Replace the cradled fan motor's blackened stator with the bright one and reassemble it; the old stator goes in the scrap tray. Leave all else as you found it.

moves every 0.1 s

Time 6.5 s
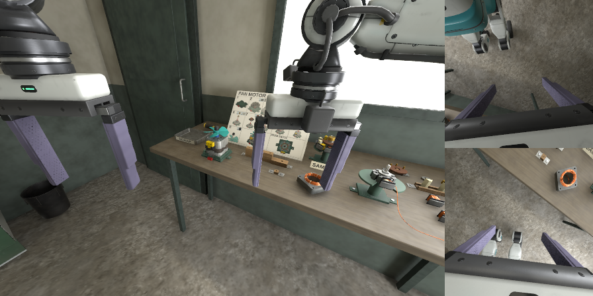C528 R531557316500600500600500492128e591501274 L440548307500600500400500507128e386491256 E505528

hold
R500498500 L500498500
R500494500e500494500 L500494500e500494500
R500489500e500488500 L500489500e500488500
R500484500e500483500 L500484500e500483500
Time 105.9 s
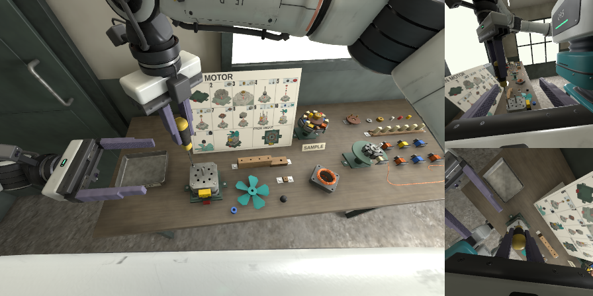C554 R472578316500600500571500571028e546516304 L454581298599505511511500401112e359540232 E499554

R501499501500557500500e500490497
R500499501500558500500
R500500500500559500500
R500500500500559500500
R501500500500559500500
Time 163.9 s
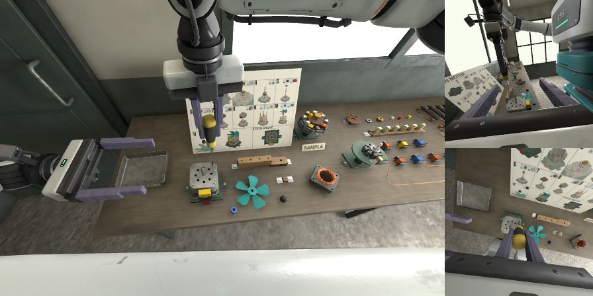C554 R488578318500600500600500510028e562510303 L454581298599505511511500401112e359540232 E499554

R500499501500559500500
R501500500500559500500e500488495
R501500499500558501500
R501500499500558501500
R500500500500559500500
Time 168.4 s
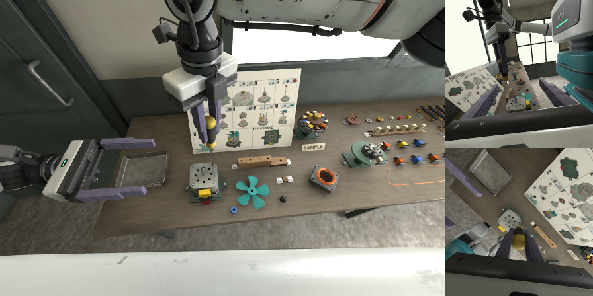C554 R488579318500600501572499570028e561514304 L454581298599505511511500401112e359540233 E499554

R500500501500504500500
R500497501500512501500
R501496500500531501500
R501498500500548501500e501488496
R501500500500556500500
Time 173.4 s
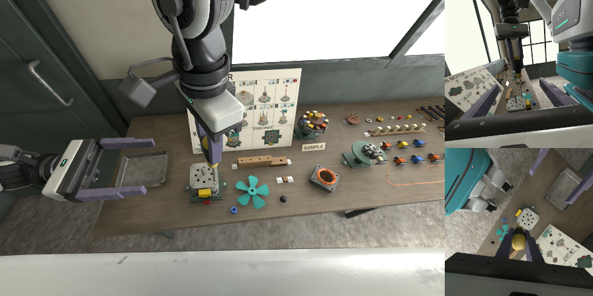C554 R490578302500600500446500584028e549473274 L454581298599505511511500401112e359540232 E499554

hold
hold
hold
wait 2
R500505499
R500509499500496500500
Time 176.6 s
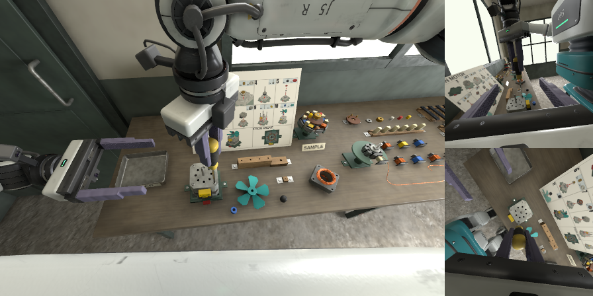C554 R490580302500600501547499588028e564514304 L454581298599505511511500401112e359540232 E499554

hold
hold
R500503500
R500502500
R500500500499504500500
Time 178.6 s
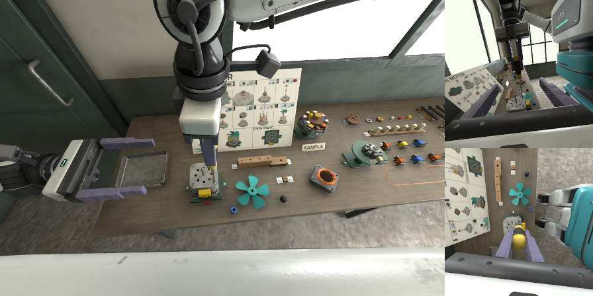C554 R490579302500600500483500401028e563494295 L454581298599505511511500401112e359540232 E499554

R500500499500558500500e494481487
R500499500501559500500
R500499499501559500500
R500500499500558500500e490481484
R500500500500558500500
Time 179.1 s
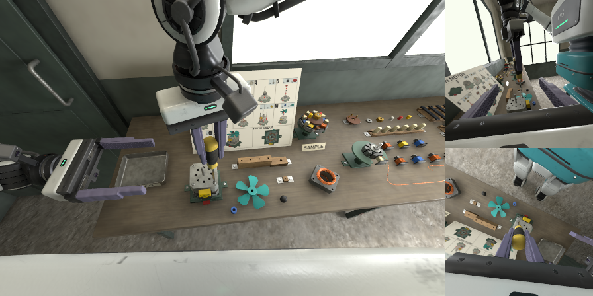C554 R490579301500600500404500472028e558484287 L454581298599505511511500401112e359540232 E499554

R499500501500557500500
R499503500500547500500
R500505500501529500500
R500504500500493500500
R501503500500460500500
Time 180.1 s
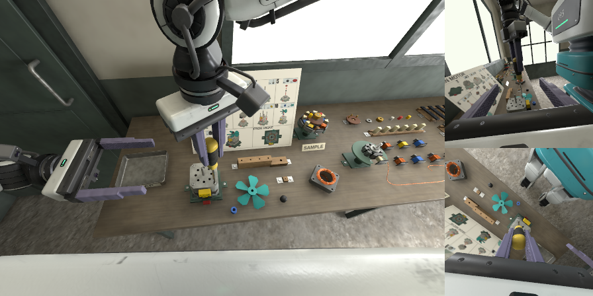C554 R490580301501600500427501432028e560488291 L454581298599505511511500401112e359540232 E499554

R500503501499441501500
R500503501499441501500
R500503501499441501500
R500503501499442501500e506518510
R499503501499442501500
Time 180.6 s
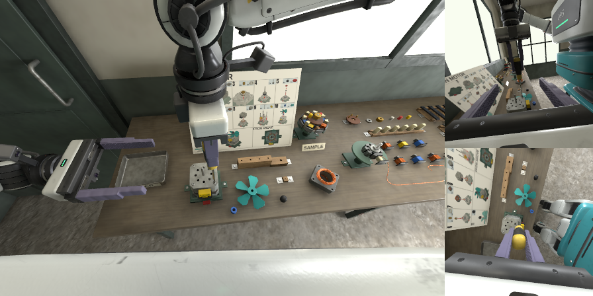C554 R490580302501600500527500404028e563498297 L454581298599505511511500401112e359540232 E499554

R499503500499441501500
R499503500499441501500e504517508
R499503500499442501500
R499503500499442501500
R499503500499441500500
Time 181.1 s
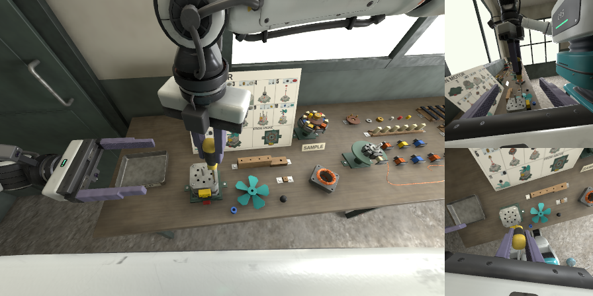C554 R490580302501600501595499469028e564506301 L454581298599505511511500401112e359540233 E499554

R499503500499441500500e502516506
R500503500499442500500
R500503500499442500500
R500503500499441500500e501513504
R500503500499445500500
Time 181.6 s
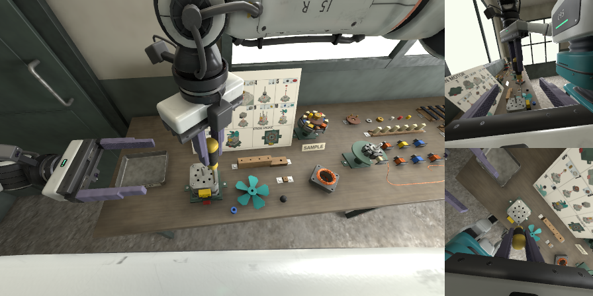C554 R490580302501600501563499577028e564513303 L454581298599505511511500401112e359540232 E499554

R500503500499466500500
R500503500499487500500
hold
hold
R501500500499504500500
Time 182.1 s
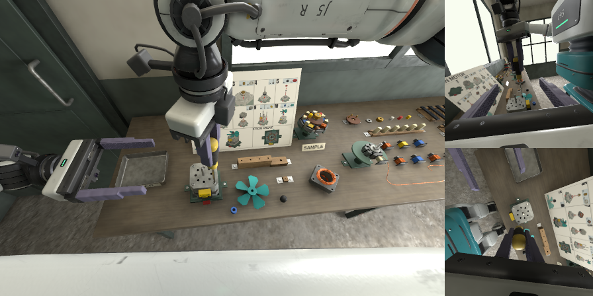C554 R490580302501600501538499593028e564515304 L454581298599505511511500401112e359540232 E499554

R501497500499513500500
R500496500500531500500
R500498500500549500500e501488496
R500500500500557500500
R501499501500558500500
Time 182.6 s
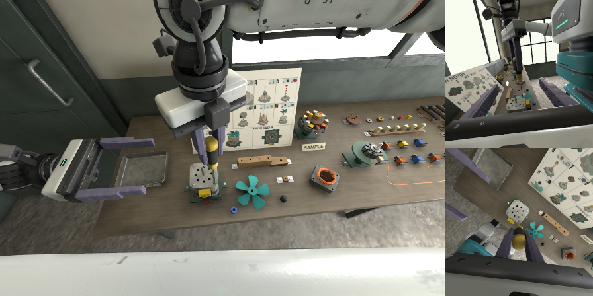C554 R490579302501600500587499548028e564510303 L454581298599505511511500401112e359540232 E499554

R501499501501558500500
R501500500501559501500e501484494
R500500500500559501500
R500500499500559500500
R500500500500558500500e498484492
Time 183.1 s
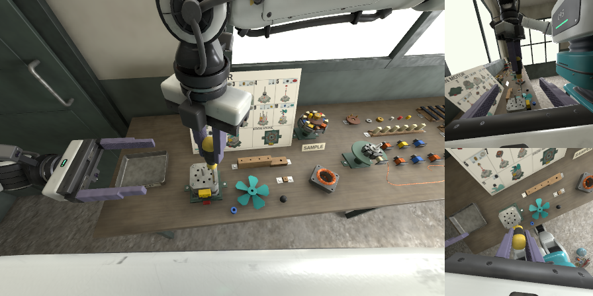C554 R490579302501600500582500442028e564503300 L454581298599505511511500401112e359540232 E499554

R500499500500558500500
R500499499500559501500
R500500499501559501500e497482490
R501500500500559500500
R500499499500558500500
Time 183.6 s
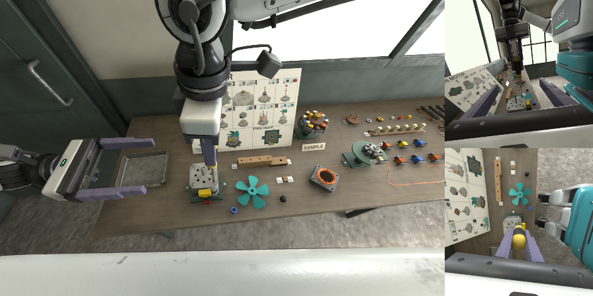C554 R490579302500600500483500401028e563493295 L454581298599505511511500401112e359540232 E499554

R499500500500558500500e492481487
R500500500500559500500
R500499500500559500500
R500500499501558500500
R500500500501558500500
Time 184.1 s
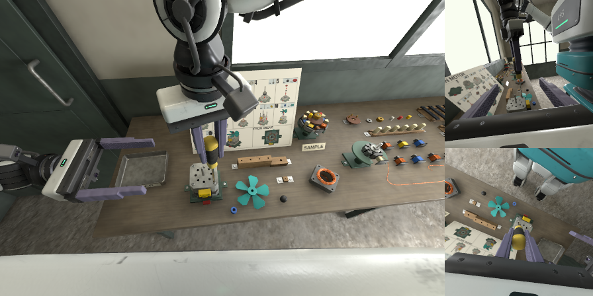C554 R490579301500600500404500472028e558483287 L454581298599505511511500401112e359540232 E499554

R500500500500557500500e486481482
R500503500500547500500
R499505500500529500500
R500504500500493500500
R500503500500460500500
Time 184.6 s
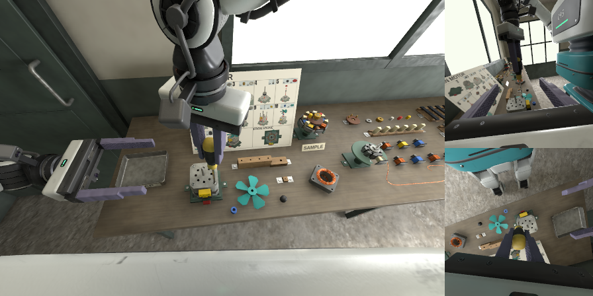C554 R490580301501600500405500531028e554478282 L454581298599505511511500401112e359540233 E499554

R501503501500445500500
R501503501499441500500
R501503501499441500500e512519516
R501503501500442501500
R500503501500441501500
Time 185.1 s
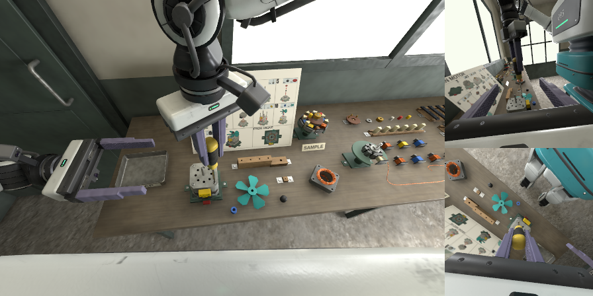C554 R490579301501600500420501440028e560488291 L454581298599505511511500401112e359540232 E499554

R500503501500441501500
R500503501499441501500e508519512
R500503501499441501500
R499503501500442501500
R499503501500442501500
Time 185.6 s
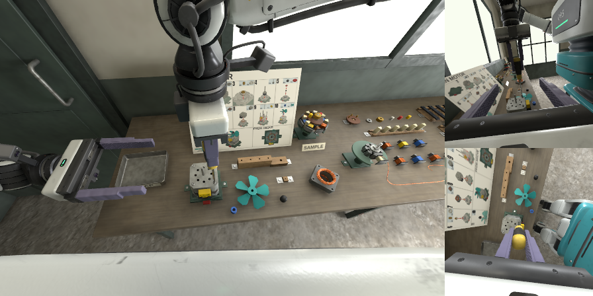C554 R490579302501600500516500401028e563497297 L454581298599505511511500401112e359540232 E499554

R499503501499441501500e504518509
R499503501499441501500
R499503500499442501500
R499503500499442501500
R499503500499441500500e502514506
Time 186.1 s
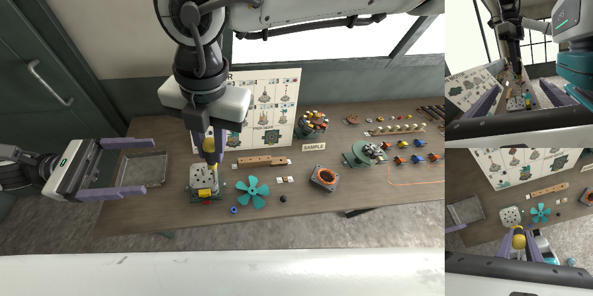C554 R490579302501600501598499479028e564506301 L454581298599505511511500401112e359540232 E499554

R499503500499441500500
R499503500499441500500
R500503500499442500500
R500503500499442500500e502515505
R500503500499445500500
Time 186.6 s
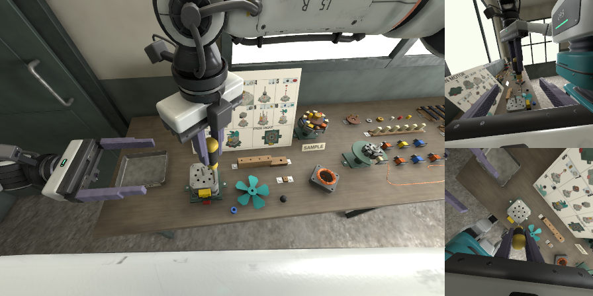C554 R490579302501600501564499577028e564513304 L454581298599505511511500401112e359540232 E499554

R500503500499465500500
hold
hold
hold
R501500500499504501500
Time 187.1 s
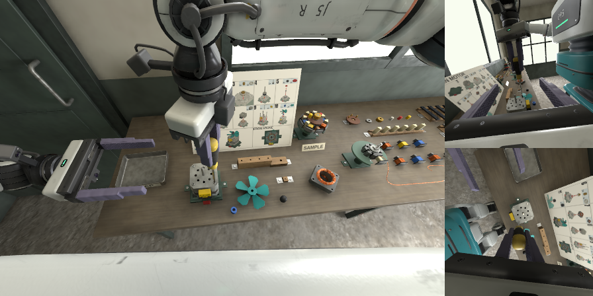C554 R489580302501600501538499593028e564515304 L454581298599505511511500401112e359540233 E499554

R501497500500512501500
R500496500500530500500e501490497
R500498500500549500500e499487496
R500500501500557500500
R501500500500558500500
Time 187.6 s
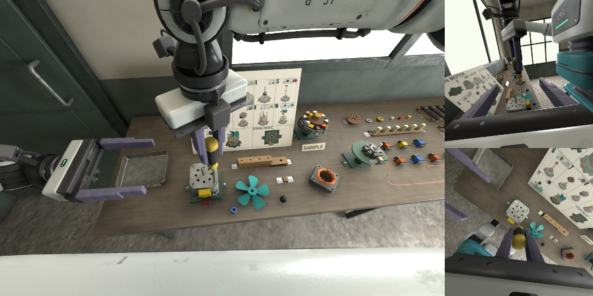C554 R490579302501600500587499549028e565510303 L454581298599505511511500401112e359540232 E499554

R501499500500559500500e501485494
R500499500500559501500
R500499500500559501500
R501500500500558500500e499484493
R501500500500558500500
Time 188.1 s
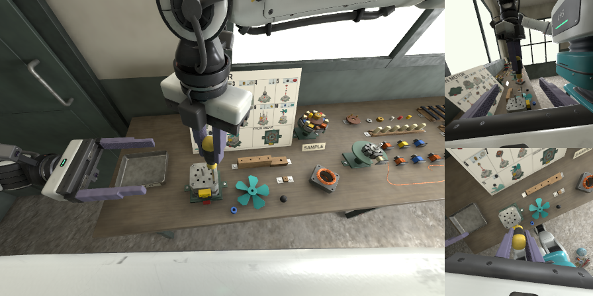C554 R490578302500600500582500443028e564502299 L454581298599505511511500401112e359540232 E499554

R500500500500559500500
R500500499500559500500e496483491
R500499500501559500500
R500499500501558500500
R500500499500558500500e494482489
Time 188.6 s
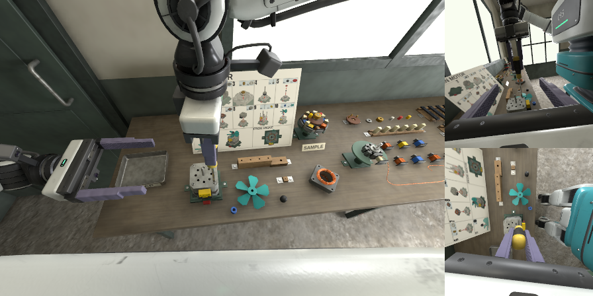C554 R490578302500600500484500401028e563493294 L454581298599505511511500401112e359540232 E499554

R500500499500559500500
R499500500501559500500
R499500500501558500500e491481485
R500499500500558500500
R500499500500559500500
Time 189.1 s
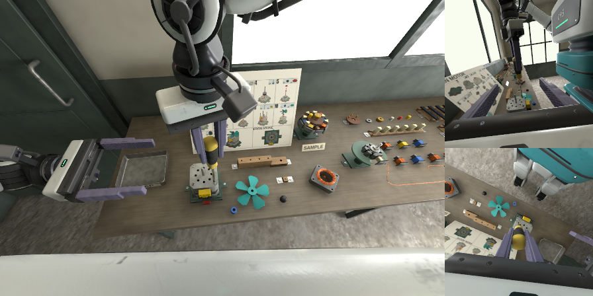C554 R490579301500600500404500472028e558483287 L454581298599505511511500401112e359540233 E499554

R500500500500557500500e487482481
R500503500501546500500
R499505500501529500500
R500504500500493500500
R500503500500460500500
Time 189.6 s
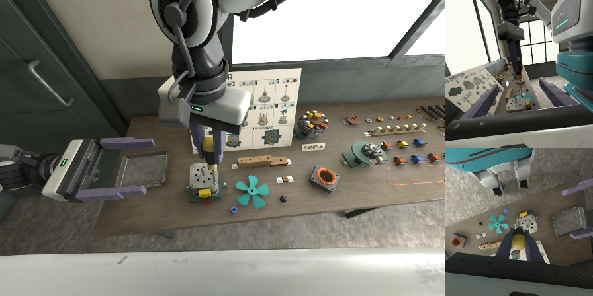C554 R490579301501600500405501530028e553478282 L454581298599505511511500401112e359540233 E499554

R501503501500445500500
R501503501499441500500
R501503501499441501500
R501503501500442501500e511518515
R500503501500442501500
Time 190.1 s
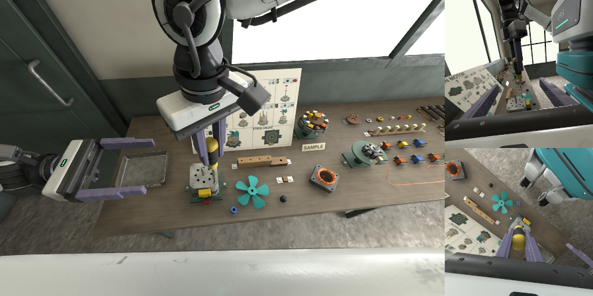C554 R490579301501600500427501432028e560487290 L454581298599505511511500401112e359540232 E499554

R500503501500441500500
R500503501499441500500
R500503501499441501500e508519511
R500503501499441501500
R499503501499442501500
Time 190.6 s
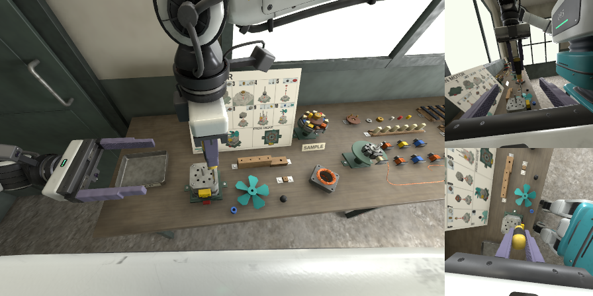C554 R490579302501600501527500404028e563497297 L454581298599505511511500401112e359540233 E499554

R499503501499442501500
R499503500499441501500e504516508
R499503500499441501500
R499503500499441501500
R499503500499442501500
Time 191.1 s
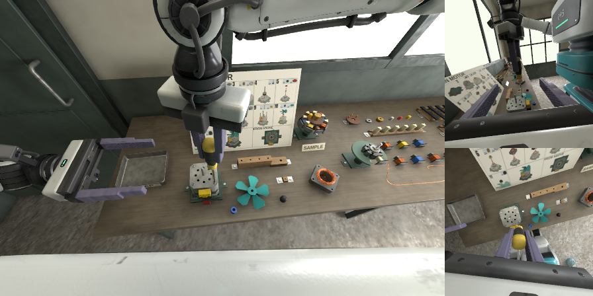C554 R490579302501600501598499480028e564506301 L454581298599505511511500401112e359540233 E499554

R499503500499442500500e502516506
R499503500499441500500
R500503500499441500500
R500503500499442501500e502513504
R500503500499446500500
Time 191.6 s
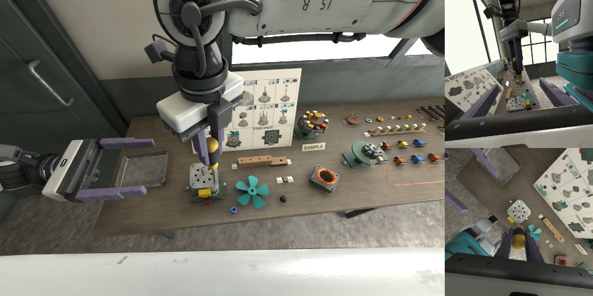C554 R490579302501600501563499577028e564512303 L454581298599505511511500401112e359540232 E499554

R500503500499466500500
R500503500499487500500
hold
hold
R500500500500504500500
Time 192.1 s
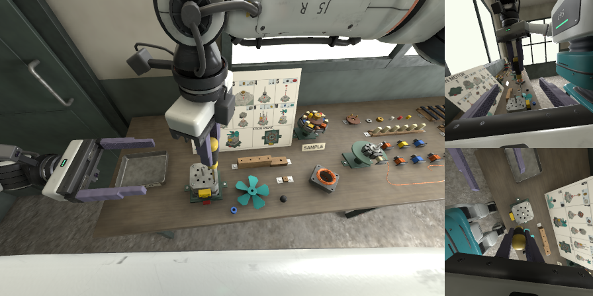C554 R490579302501600500538499593028e564514304 L454581298599505511511500401112e359540232 E499554

R501497500500512500500
R501496500500531501500
R501498500500549501500e502488496
R500500501500557500500
R500499500500558500500
